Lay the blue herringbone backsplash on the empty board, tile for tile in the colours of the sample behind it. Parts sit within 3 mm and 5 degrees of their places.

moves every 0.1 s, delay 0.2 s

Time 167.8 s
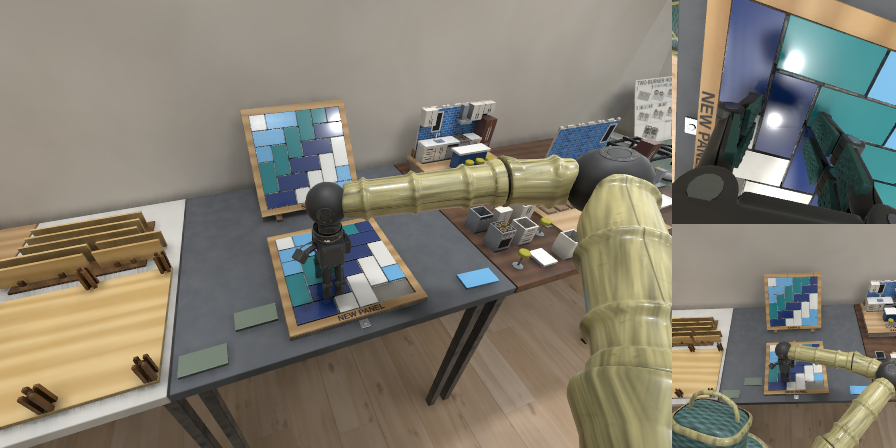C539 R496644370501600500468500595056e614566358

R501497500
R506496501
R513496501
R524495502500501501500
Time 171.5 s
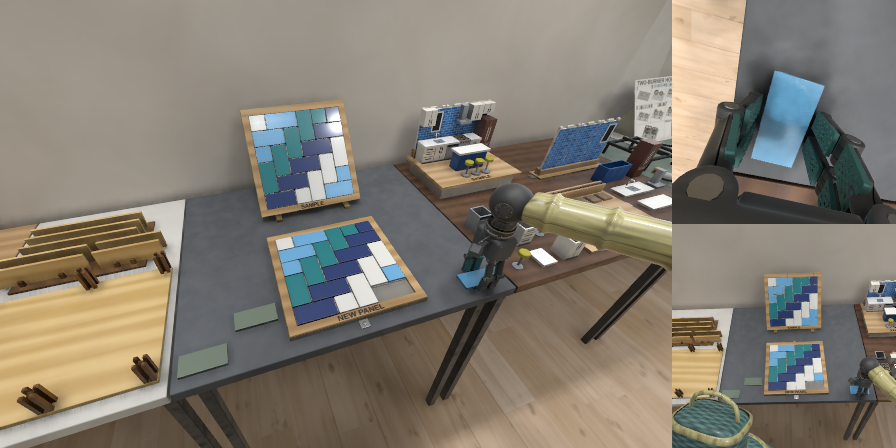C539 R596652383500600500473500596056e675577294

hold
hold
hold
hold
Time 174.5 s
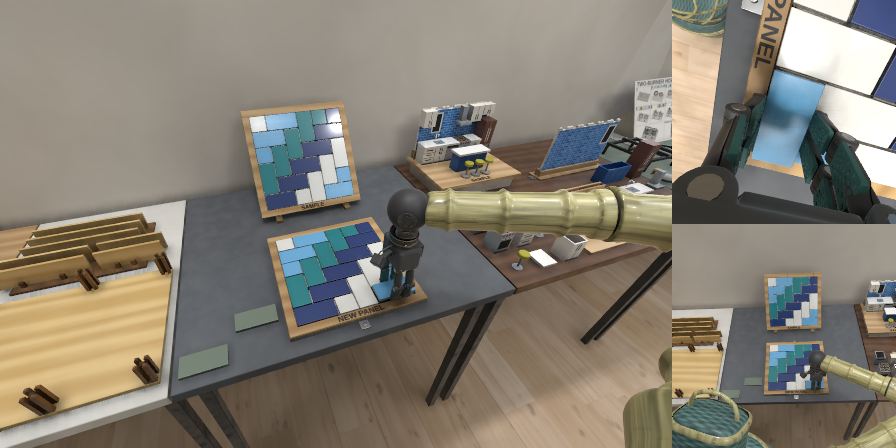C539 R537648371501600500467500595047e650571331

R499501500
hold
hold
hold
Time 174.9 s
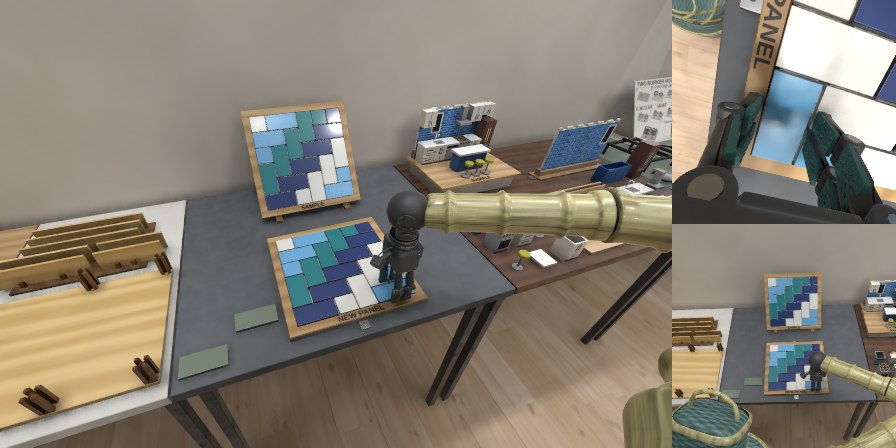C539 R537649371500600500467500595056e650571332

R500489500
R500477500500500500540
R501467502500500500540e503490496
R504463505500500500540e505490494
R509463510500500500540e505490493
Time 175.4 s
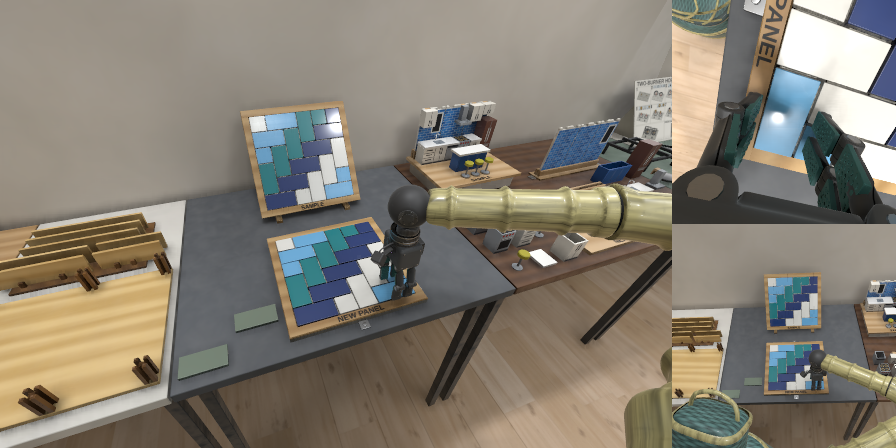C539 R537643371500600500467500595062e650568330

R513466514500500500518
R517471519
R520474523
R522477525
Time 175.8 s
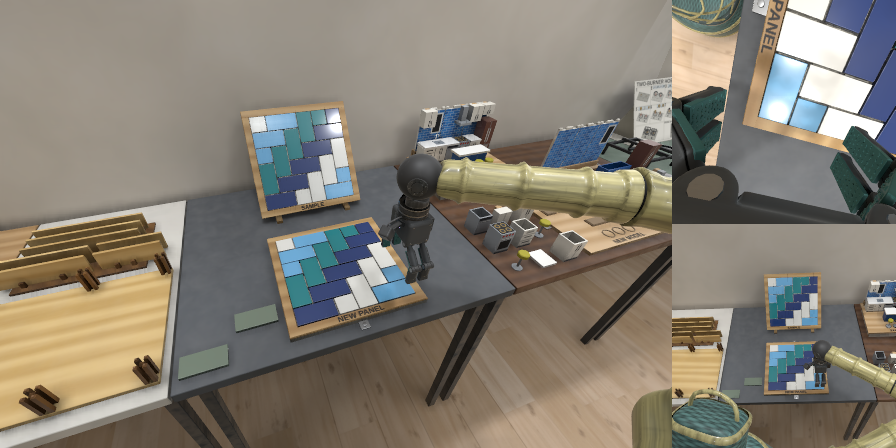C539 R542627376500600500467500594112e653564327

R523479525
R520483522e504500495
R515487516
R508493509
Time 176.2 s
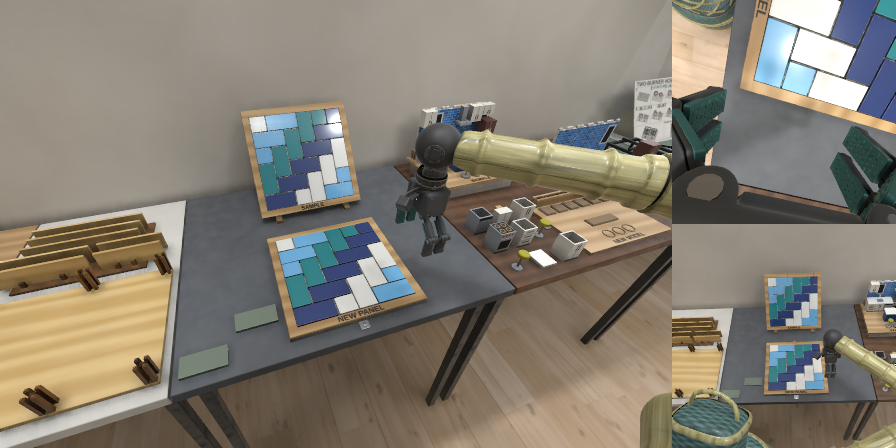C539 R552617387500600500467500594112e655563324

R502497503
hold
hold
hold
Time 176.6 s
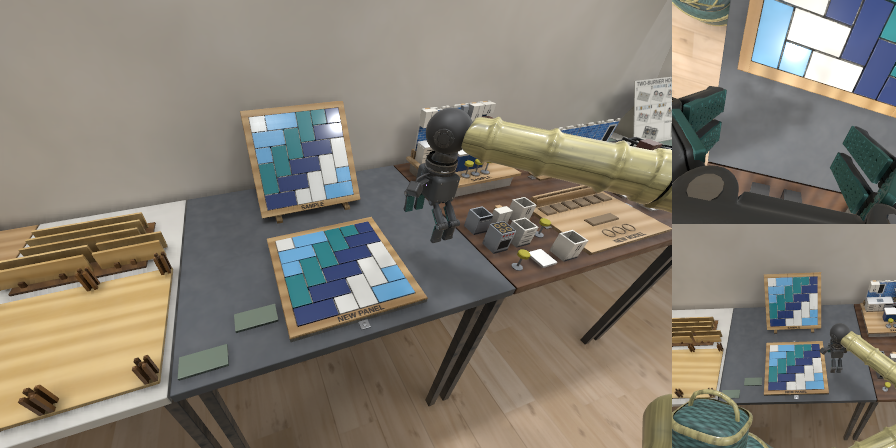C539 R555615390500600500467500595112e655562323

hold
hold
R499499500
hold
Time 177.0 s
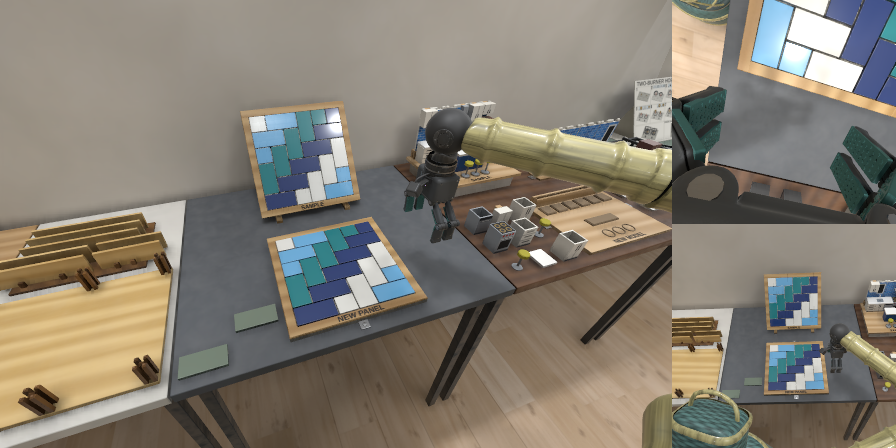C539 R555615390500600500467500595112e655562323

hold
hold
hold
hold
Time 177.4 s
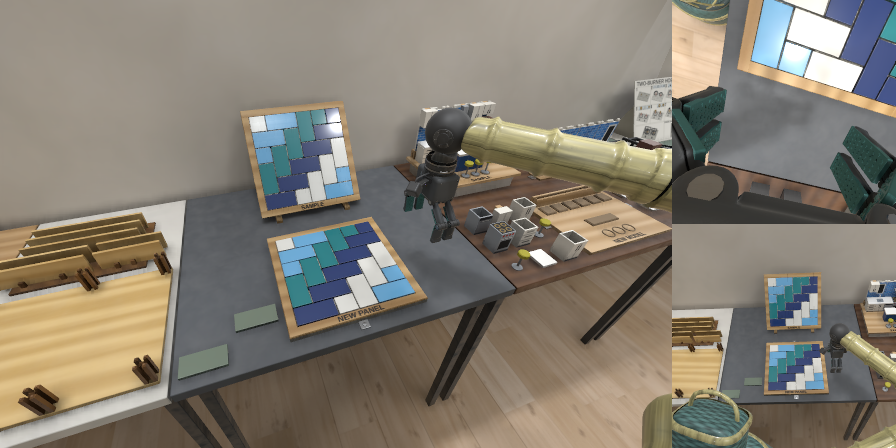C539 R555615390500600500467500595112e655562323

done
